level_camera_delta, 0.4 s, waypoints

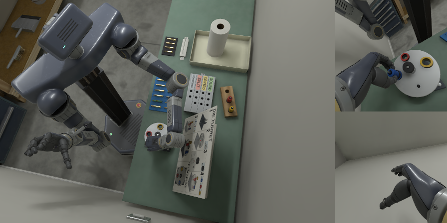R -385 654 92, 45 -50 -74, -40 -85 34, 96, tips 15 -12 123, 21 106 124, 4 106 125, -13 107 122, -28 104 102. L -136 1161 232, 1 100 0, 100 -1 -10, 19, tips 17 -31 124, 24 -64 125, 6 -65 125, -10 -41 57, -22 -41 52. Base. Camera 1271, -6 94 34, 100 6 0

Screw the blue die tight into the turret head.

R499500500t500500500r500500500 L498500498500515501498t500500500i500500500m500500500r500500500l500500500 B500500500
